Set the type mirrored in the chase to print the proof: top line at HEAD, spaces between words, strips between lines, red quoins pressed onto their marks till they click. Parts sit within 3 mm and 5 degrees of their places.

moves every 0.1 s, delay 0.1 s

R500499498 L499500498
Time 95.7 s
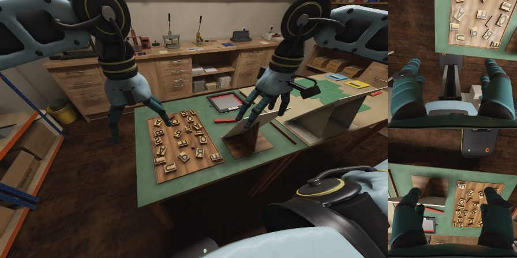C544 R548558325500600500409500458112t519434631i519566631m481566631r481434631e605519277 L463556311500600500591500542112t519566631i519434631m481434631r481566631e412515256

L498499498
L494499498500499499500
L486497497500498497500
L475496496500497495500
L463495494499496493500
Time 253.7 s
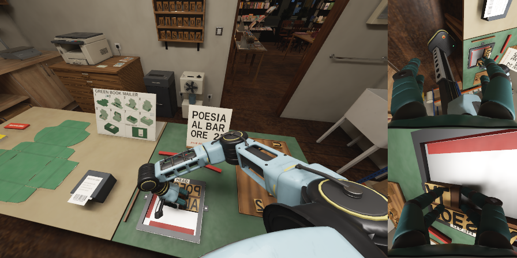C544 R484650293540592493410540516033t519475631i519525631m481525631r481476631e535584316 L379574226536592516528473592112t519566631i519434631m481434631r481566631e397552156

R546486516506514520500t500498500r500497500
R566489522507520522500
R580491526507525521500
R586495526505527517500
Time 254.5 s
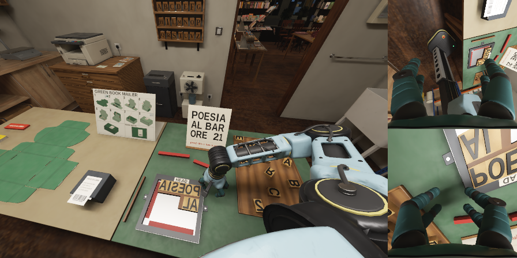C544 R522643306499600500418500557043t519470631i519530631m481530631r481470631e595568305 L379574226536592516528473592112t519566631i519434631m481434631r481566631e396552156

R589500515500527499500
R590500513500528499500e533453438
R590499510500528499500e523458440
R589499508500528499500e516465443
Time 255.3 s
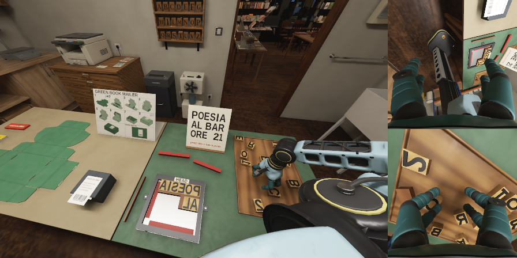C544 R580644314500600500468500595043t519470631i519530631m481530631r481470631e616540267 L379574226536592516528473592112t519566631i519434631m481434631r481566631e396552157

R587505500500526499500e501496480
R580507499500525499500e501501488
R563507499500520499500e501504495
R544506499500514499500e501505499
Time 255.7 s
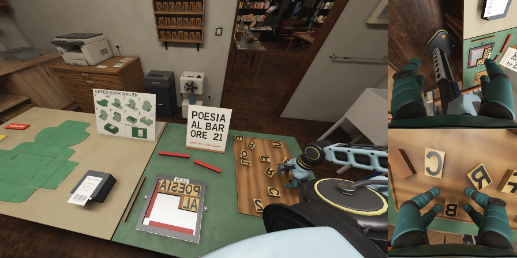C544 R609645315499600500498500600043t519470631i519530631m481530631r481470631e616537260 L379574226536592516528473592112t519566631i519434631m481434631r481566631e396552156

R524503500
hold
hold
R500500500
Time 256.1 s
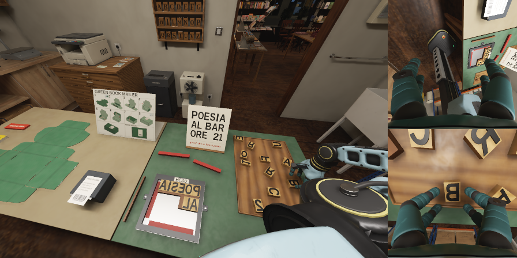C544 R620647314499600500510500599043t519470631i519530631m481530631r481470631e616539260 L379574226536592516528473592112t519566631i519434631m481434631r481566631e395552156

hold
hold
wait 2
R498500500
hold
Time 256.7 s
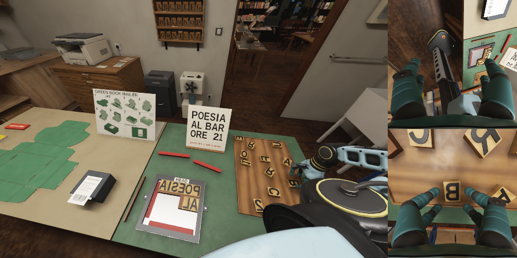C544 R621647314500600500510500600043t519470631i519530631m481530631r481470631e616539260 L379574226536592516528473592112t519566631i519434631m481434631r481566631e396552156

hold
hold
hold
R500507500500498500500
R500515500501496500500
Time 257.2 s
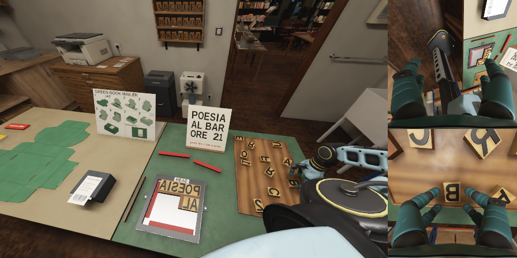C544 R620647314500600500510500600043t519470631i519530631m481530631r481470631e616539260 L379574226536592516528473592112t519566631i519434631m481434631r481566631e396552156

R500519500
R501518500t500505500i500495500m500495500r500505500
R500513500
R500509500t500505500i500495500m500495500r500505500
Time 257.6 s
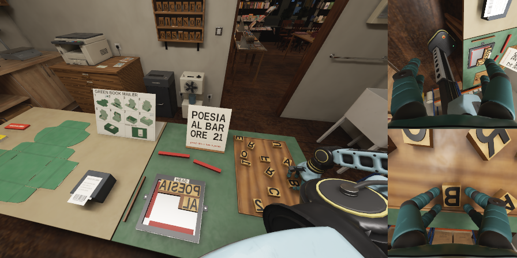C544 R620652315500600500507500600042t519471631i519529631m481529631r481471631e616541263 L379574226536592516528473592112t519566631i519434631m481434631r481566631e396552156

Rt500505500i500495500m500495500r500505500
R500502499t500505500i500495500m500495500r500505500
Rt500501499i500497499m500497499r500502499
Rt500505499i500491498m500492498r500507498
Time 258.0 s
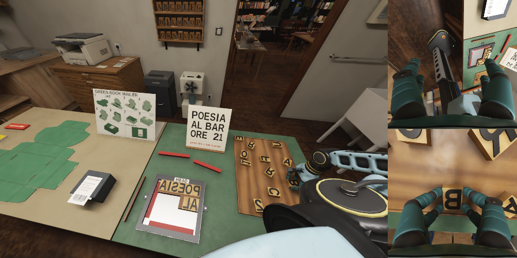C544 R620654315500600501506499600033t519476631i519525632m481525632r481476631e617542264 L379574226536592516528473592112t519566631i519434631m481434631r481566631e396552157

Rt500508497i500485495m500486495r500513496
Rt500510497i500484495m500485495r500515495
R500497500
R500491500
R500483500r500514496
R500476499
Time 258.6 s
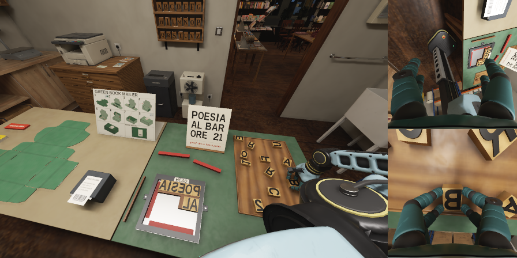C544 R620653315500600500506500600031t519477631i519524631m481523631r481476631e616541264 L379574226536592516528473592112t519566631i519434631m481434631r481566631e395552156

R496476499500496500500
R489481499499490500500
R475487500499478500500
R457491500499463500500
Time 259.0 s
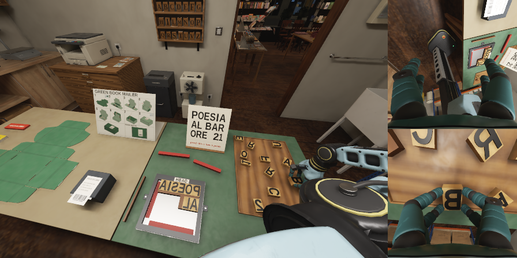C544 R619646314500600501503499600031t519477631i519524631m481523631r481476631e616538260 L379574226535592516528473592112t519566631i519434631m481434631r481566631e396552157

R443493500500451501500e499497503
R435496500500444501500e500501507
R433498499500442501500e500505513
R432499499500441501500e500507519
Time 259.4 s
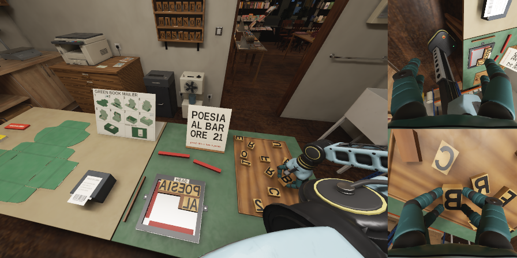C544 R603644314500600500456500590031t519477631i519524631m481523631r481476631e616536260 L379574226535592516528473592112t519566631i519434631m481434631r481566631e396552156

R432500498500441500500e499511525
R432499498500441501500e499514527
R433500496500441501500
R433500495500441501500
